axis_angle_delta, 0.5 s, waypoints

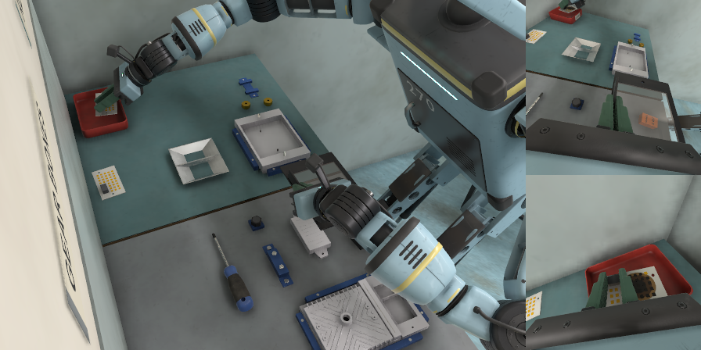R 743 -530 61, 80 -17 -57, -21 -98 0, 21. L 427 -4 118, -1 -83 -56, -100 1 -1, 3. Base. Camera 801 574 873, -31 -62 -72, -91 42 2

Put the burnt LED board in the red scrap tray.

right position: 1.3 -0.8 -3.3; rotation: 0.47 0.88 0.00 0.5; gripper: 0.0
left position: 0.0 0.0 0.0; rotation: -0.21 0.98 -0.05 0.2; gripper: 0.0
